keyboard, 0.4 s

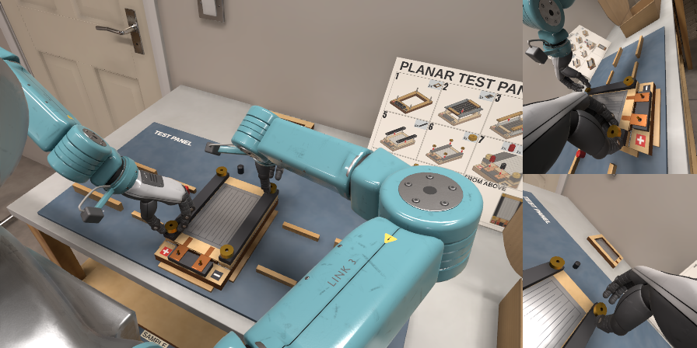R 21 529 566, 1 100 0, 35 0 94, 32, tips 15 24 124, 24 71 126, 6 70 125. L -173 546 458, -1 100 0, -93 -1 -36, 17, tips 16 -30 124, 24 -63 125, 6 -63 125. Base. Camera 614, 0 67 74, 100 0 0

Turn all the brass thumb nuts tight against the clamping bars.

R> r1 w1 q24 x1 L> r1 e23 x15
